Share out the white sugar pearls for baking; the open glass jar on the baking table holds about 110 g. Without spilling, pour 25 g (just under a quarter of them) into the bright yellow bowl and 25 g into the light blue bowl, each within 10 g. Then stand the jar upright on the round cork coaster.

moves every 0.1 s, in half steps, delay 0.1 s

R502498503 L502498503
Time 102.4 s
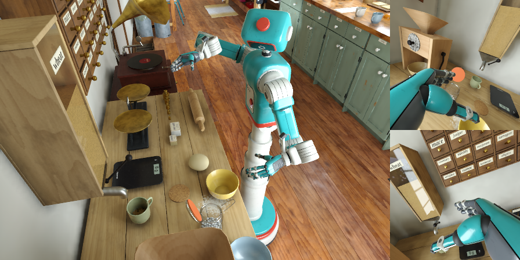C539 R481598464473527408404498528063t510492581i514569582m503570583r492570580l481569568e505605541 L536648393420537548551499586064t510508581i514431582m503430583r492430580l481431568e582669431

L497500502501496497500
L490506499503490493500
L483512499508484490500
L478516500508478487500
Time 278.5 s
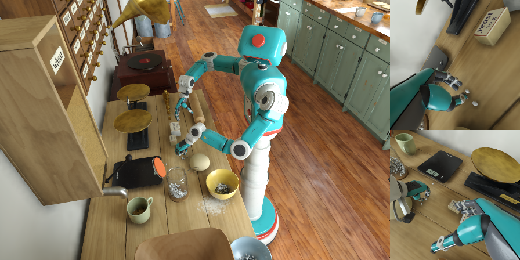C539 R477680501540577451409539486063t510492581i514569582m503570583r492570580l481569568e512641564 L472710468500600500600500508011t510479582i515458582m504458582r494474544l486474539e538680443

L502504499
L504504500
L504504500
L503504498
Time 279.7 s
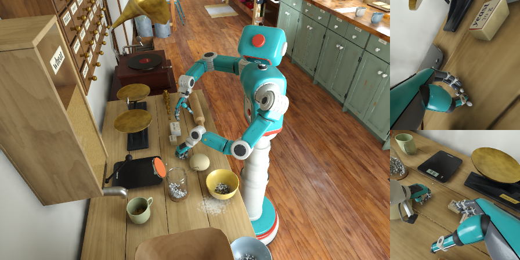C539 R477680501540577451409539486063t510492581i514569582m503570583r492570580l481569568e512641564 L472714468500600500600500508014t510481582i515458582m504457582r494473544l486474539e538681444

L502502499
L503502498
L504502500
L502498499
L502498499
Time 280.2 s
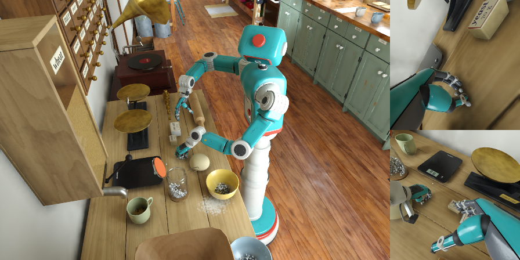C539 R477679501540577451409539486063t510492581i514569582m503570583r492570580l481569568e512640564 L472715468500600500600500508014t510480582i515457582m504457582r494473544l486474539e538681444

hold
hold
hold
hold
Lt500496500i500504500m500504500
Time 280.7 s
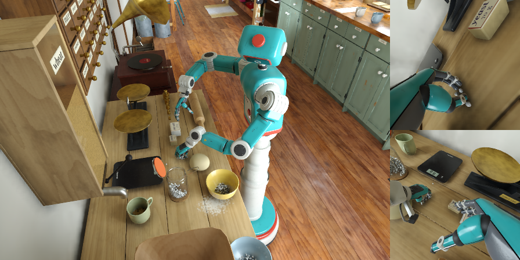C539 R477680501540577451409539486063t510492581i514569582m503570583r492570580l481569568e512641564 L472715468500600500600500508014t510481582i515458582m504457582r494473544l486474539e538681444

hold
Lt500496500m500504500
Lt500495498m500502499r500500499
Lt501491497i499503499m500504498r500500498l500500498
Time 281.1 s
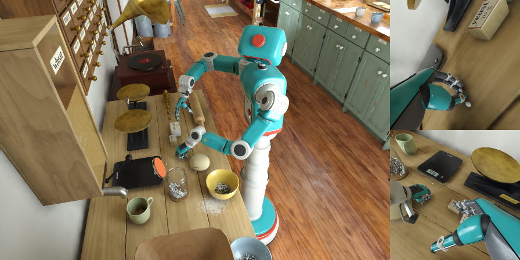C539 R477680501540577451409539486063t510492581i514569582m503570583r492570580l481569568e512641564 L472715468500600500600500508007t510478582i515461582m504461582r494473544l486474539e538681444

L504500500i499503499
Lr500500498l501500498
Lt500504501i501499500m500498501r500500501l500500502
Lt500500501i500501499m500500501r500500501l500500501
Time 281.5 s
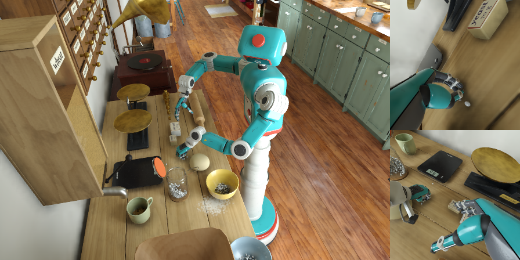C539 R477680501540577451409539486063t510492581i514569582m503570583r492570580l481569568e512641564 L472715468500600500600500508000t511470580i515463582m504464581r494473542l486474537e538681444

Lt499504501i500499500m500498501l500500502
L502496499t500497499i500502500m500502499r500500499l501500500
L502492499t500496498i500502500m500502499r500500498l500500498
L502486499l500500498
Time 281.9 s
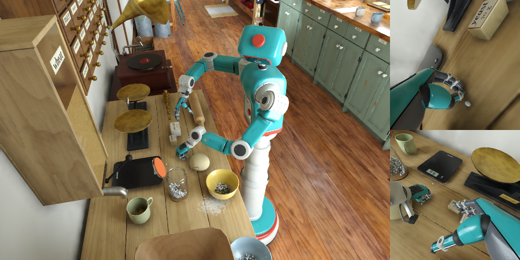C539 R477680501540577451409539486063t510492581i514569582m503570583r492570580l481569568e512641564 L472715468500600500600500508000t510472580i515463582m504463581r494473542l486474538e538681444

L503480498r500500498
L503474498t500498500r500500498l500500498
L503472498
L502474499r500500498e488488489
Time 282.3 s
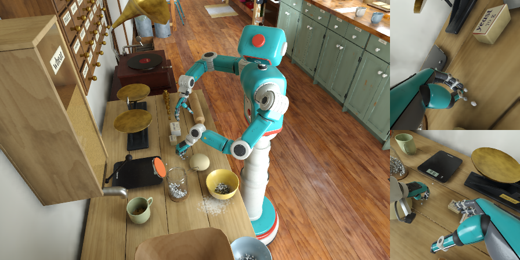C539 R477680501540577451409539486063t510492581i514569582m503570583r492570580l481569568e512641564 L472710468500600500600500508000t510470580i515464582m504464581r494474540l486474536e538680444

L502482499t500506502i500498501m500498502r500500504l500500504e487488487
L502490499l500500504e492490491
Lm500498501r499499503
Lr499500501
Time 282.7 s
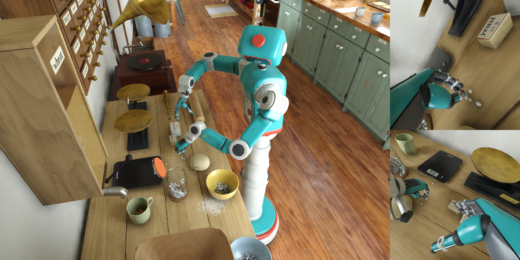C539 R477679501540577451409539486063t510492581i514569582m503570583r492570580l481569568e512640564 L472707468500600500600500508003t510475581i515462583m504462583r494474543l486474539e536679441

hold
L503498498r500500501
Lt500505500i500496500m500496500
L503504498
L503510501
L503516501
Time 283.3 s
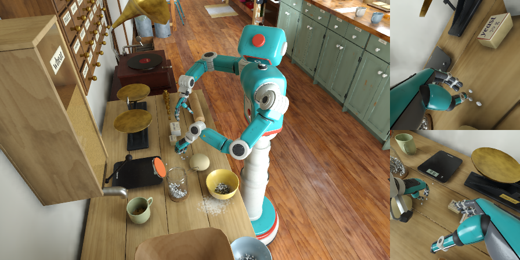C539 R477680501540577451409539486063t510492581i514569582m503570583r492570580l481569568e512640564 L472708468500600500600500508010t510479582i515459583m504459583r493473544l486474539e536679441

L502518499
L502518499
L502516499
L503514501
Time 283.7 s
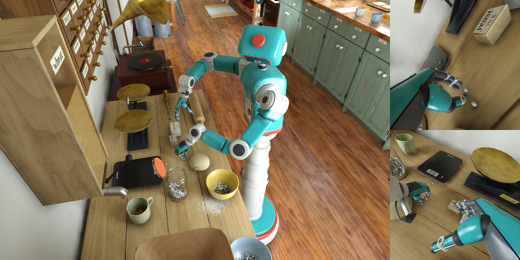C539 R477680501540577451409539486063t510492581i514569582m503570583r492570580l481569568e512640564 L472711468500600500600500508013t510481582i515458583m504458583r493473544l486474539e537679442

L503512501
L503508498
L503504498
L502502499
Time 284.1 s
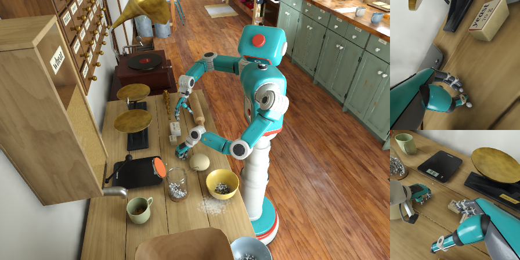C539 R477680501540577451409539486063t510492581i514569582m503570583r492570580l481569568e512640564 L472714468500600500600500508013t510481582i515458583m504458583r493473544l486474539e537680443

hold
hold
L503500498
hold
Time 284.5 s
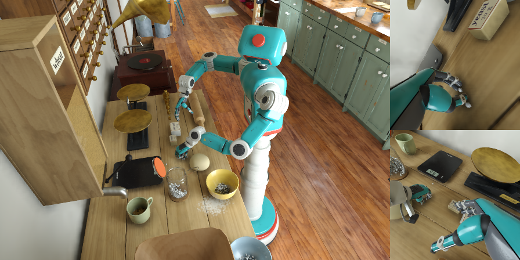C539 R477680501540577451409539486063t510492581i514569582m503570583r492570580l481569568e512640564 L472715468500600500600500508013t510481582i515458583m504458583r493473544l486474539e537680443

hold
Lt500496500i500505500m500505500
hold
hold
hold
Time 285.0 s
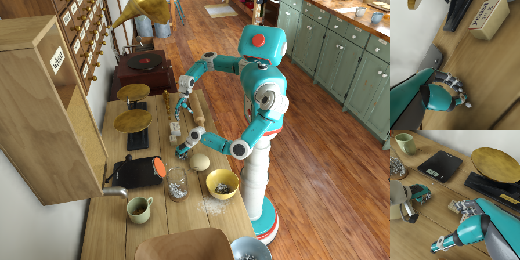C539 R477680501540577451409539486063t510492581i514569582m503570583r492570580l481569568e512640564 L472715468500600500600500508008t510478582i516460583m504461583r493473544l486474539e537680443

Lt500493498i499505498m500504498r500500499l500500499
Lt500492497i499505498r500500498l501500498
hold
Lr500500498l501500498
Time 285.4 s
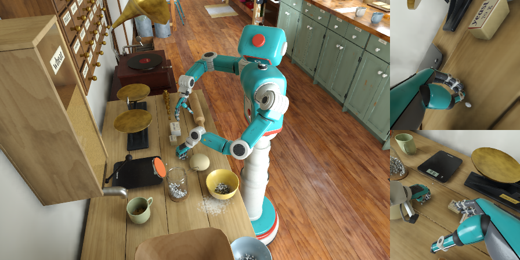C539 R477680501540577451409539486063t510492581i514569582m503570583r492570580l481569568e512640564 L472715468500600500600500508000t510473581i515464582m504465581r493473543l486474538e537680443

Lr500500498
Lt500506502i501497501m500498501r500500502l500500502
Lt500500501i501500500m499500500r500500502l500500502
L503496501t500497499i500502499m499502499r500499499l500499500
L503492501r500500498l500500498
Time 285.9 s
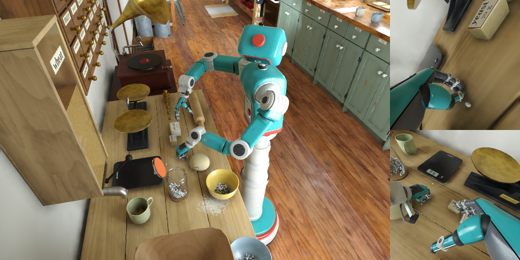C539 R477680501540577451409539486063t510492581i514569582m503570583r492570580l481569568e512640564 L472715468500600500600500508000t510474581i515464582m504465581r493474543l486474538e537680443

L503488498m500502500r500500498l500500498
L503484498r500500498l500500498
L502482499
L502482499r500500498
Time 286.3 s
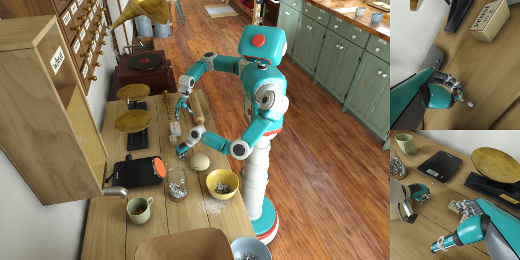C539 R477680501540577451409539486063t510492581i514569582m503570583r492570580l481569568e512640564 L472713468500600500600500508000t510471580i515465581m504467581r493473540l486474536e537680442

L503484498r500499499l500499499
L504488500r500499499
Lt500501501i500500501m500499500
Ll500500501
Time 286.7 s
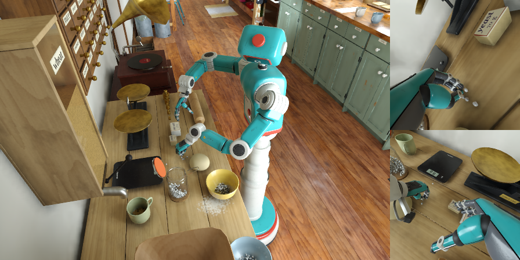C539 R477680501540577451409539486063t510492581i514569582m503570583r492570580l481569568e512640564 L472710468500600500600500508000t510471580i515465581m504467581r494472539l486473535e537679442

Lt500504502i500498501m501496501r500501504l501501504
Lr500501503l500501503
hold
Lr500500501l500500501
